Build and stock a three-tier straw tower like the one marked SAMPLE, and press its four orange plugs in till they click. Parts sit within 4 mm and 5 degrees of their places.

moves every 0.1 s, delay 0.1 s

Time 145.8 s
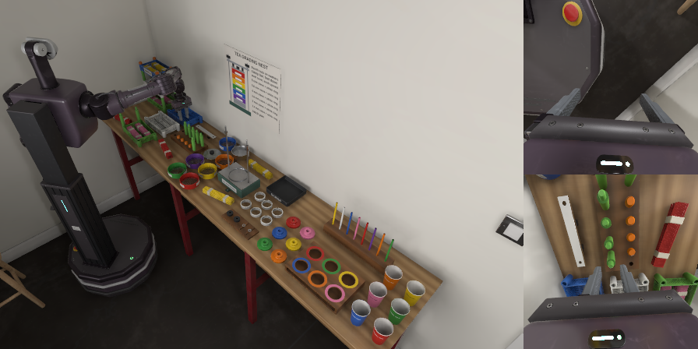C541 R383794714501600500425500433034e384700644 L191928639500600500402500520110e187783646

hold
hold
hold
R499506499500498500500
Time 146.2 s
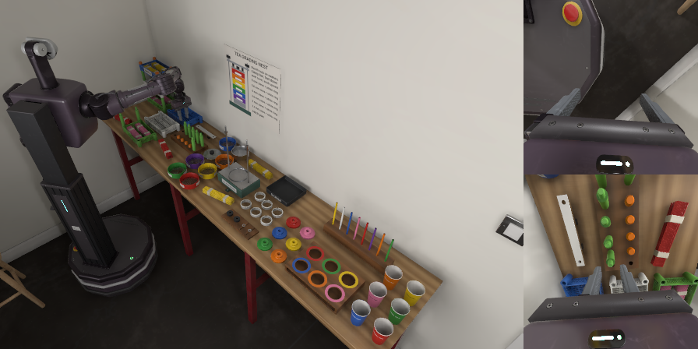C541 R382794715501600500425500433034e384700644 L191928639500600500402500520110e187783646

R498513500500497500500e497502507
R498520500e497505508
R499524500e497510509
R500525499e498511507
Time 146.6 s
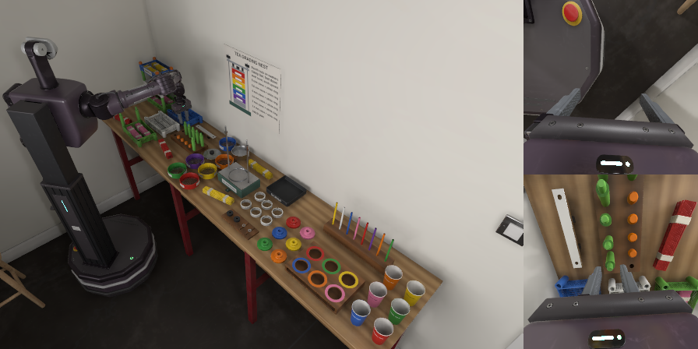C541 R382801715501600500427500431034e383701646 L190928639500600500402500520110e187783646

R499522499e499514505
R499516499
R500509499
R499503499
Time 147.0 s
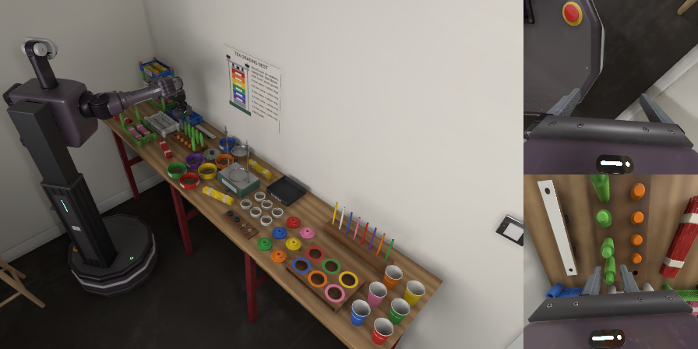C541 R382810715500600500427500431034e383707648 L191928639500600500402500520110e187783646

hold
hold
R499499500500500500466
hold
hold
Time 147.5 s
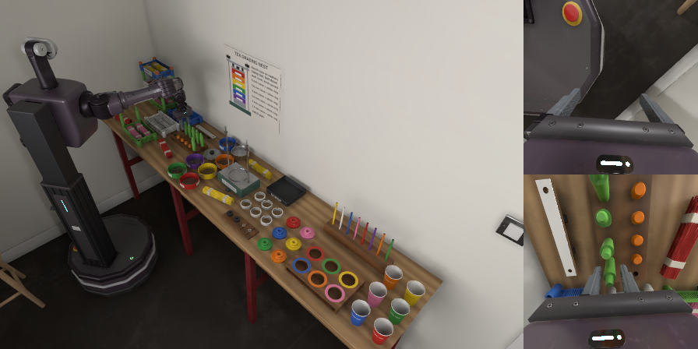C541 R382810715500600500427500431034e383707648 L191928639500600500402500520110e187783646

hold
hold
hold
hold
